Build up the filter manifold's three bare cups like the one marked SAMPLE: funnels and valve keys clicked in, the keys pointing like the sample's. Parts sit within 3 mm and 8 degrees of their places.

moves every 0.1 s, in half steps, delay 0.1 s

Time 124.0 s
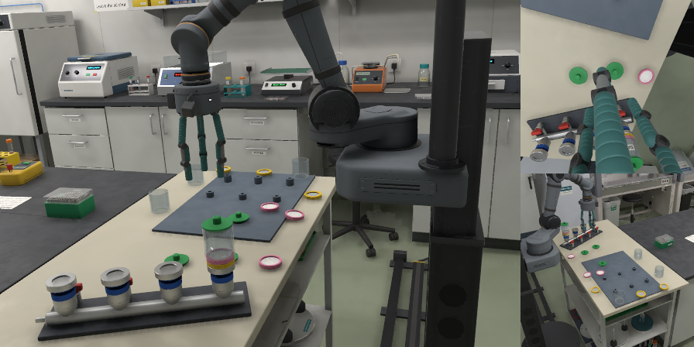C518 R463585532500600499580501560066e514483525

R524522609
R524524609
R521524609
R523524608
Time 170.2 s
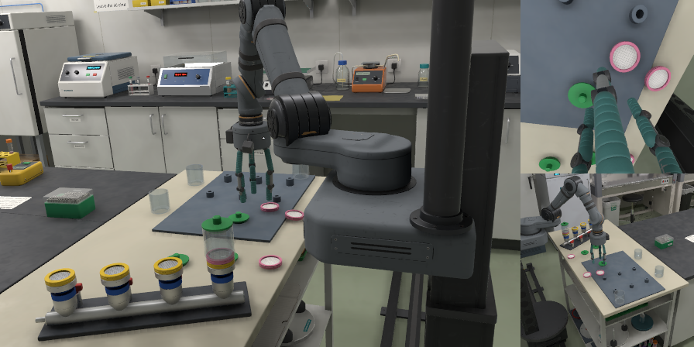C518 R491621581500600499580501560066e501500546

R533526545
R516524524
R505520510
R500512500
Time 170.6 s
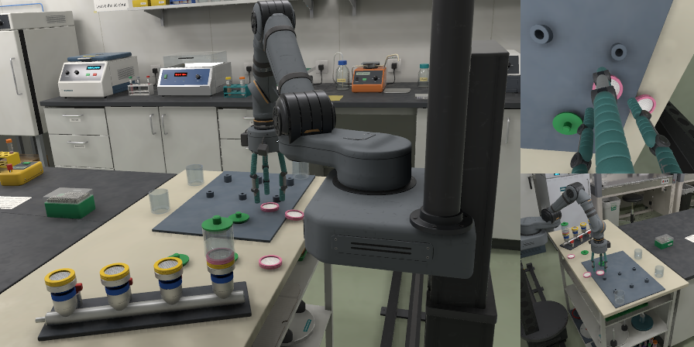C518 R499626591500600499580501560066e506506556

hold
hold
hold
R500512497
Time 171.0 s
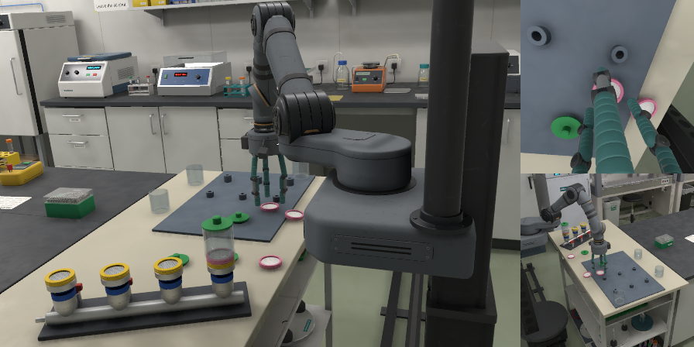C518 R499628591500600500580500560066e506507556

R500524494
R501524496
R500518500
R500510500
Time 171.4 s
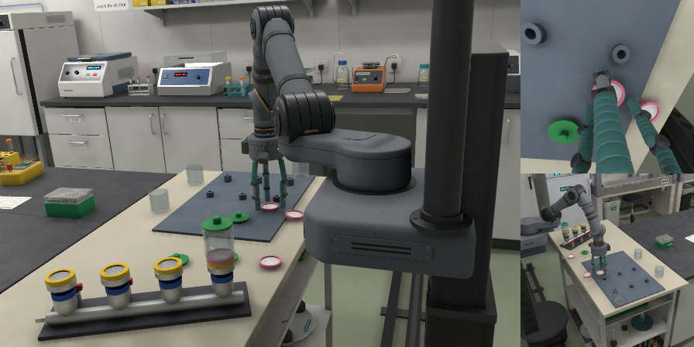C518 R499632590500600500580500560066e505509557

hold
hold
R500500500500500500478
hold
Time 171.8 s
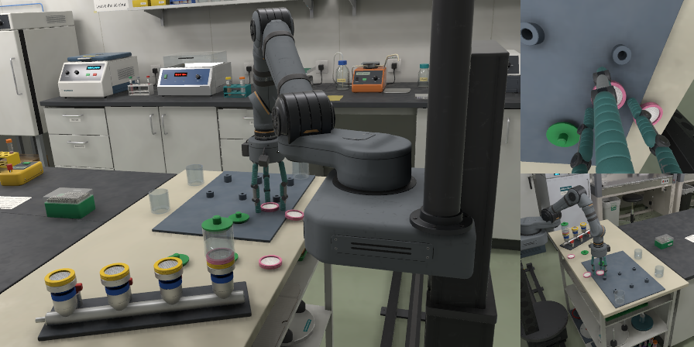C518 R499633590500600500580500560066e505510558

hold
hold
hold
hold
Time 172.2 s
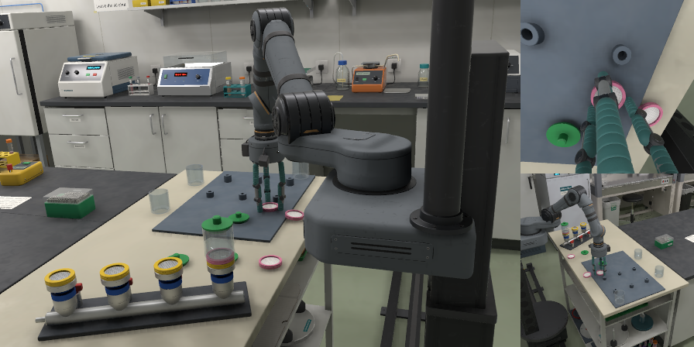C518 R499633591500600500580500560052e505510558

hold
hold
hold
hold
R500488500
